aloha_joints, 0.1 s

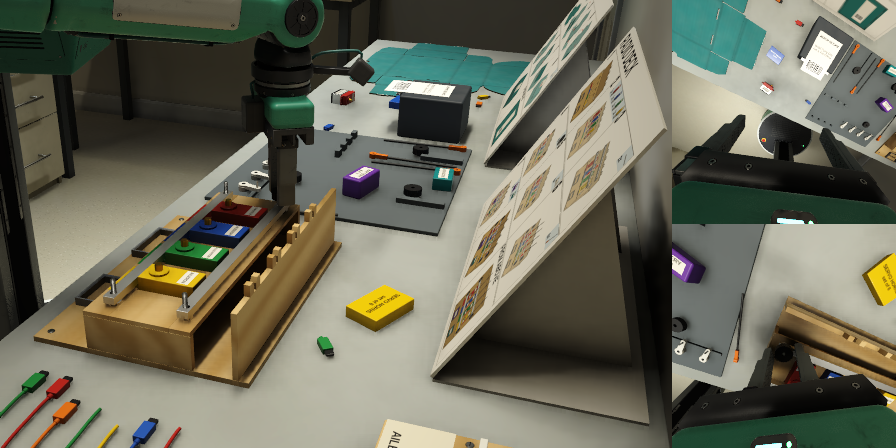R joints 117 80 -124 114 -89 81 16, 474 -459 76, 0 0 -100, 29 -96 0, 32. L joints 117 30 -95 95 -66 97 -115, 563 110 318, 0 0 -100, 0 -100 0, 110. Torso joints 553. Base. Camera 526 -1298 431, 2 90 -43, 100 0 3
[2.043, 0.531, -1.650, 1.653, -1.152, 1.697, -2.009, 1.00, 2.041, 1.390, -2.167, 1.997, -1.556, 1.415, 0.287, 0.29, 0.553, 0.000, 0.000, 0.000]

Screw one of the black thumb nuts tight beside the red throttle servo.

[2.044, 0.531, -1.650, 1.653, -1.152, 1.698, -2.009, 1.00, 2.014, 1.393, -2.134, 1.995, -1.557, 1.422, -0.243, 0.29, 0.553, 0.000, 0.000, 0.000]
